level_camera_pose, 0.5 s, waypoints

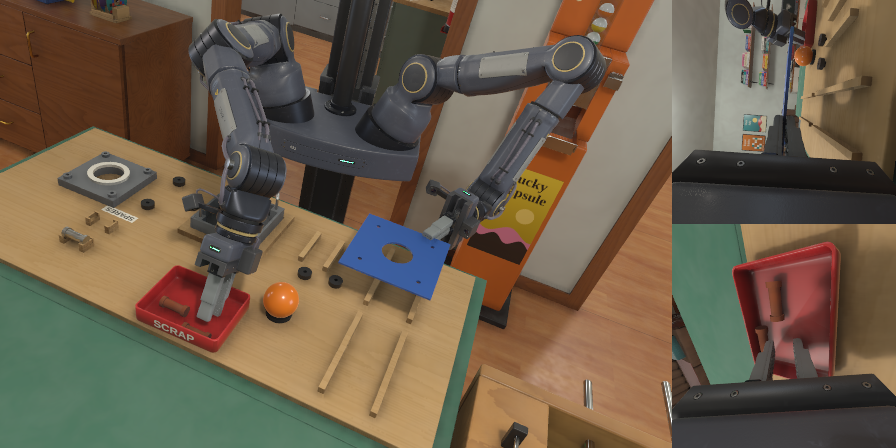R -84 596 543, -18 87 -45, 32 48 81, 23. L 275 537 734, -66 0 -75, 0 100 0, 4. Base. Camera 634, 11 59 80, 98 -18 0
R479649386482587455532548581023 L569634433434500425500600500004 B500500500

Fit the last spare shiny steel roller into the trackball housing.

R478639386 L569634433434500425500600500000
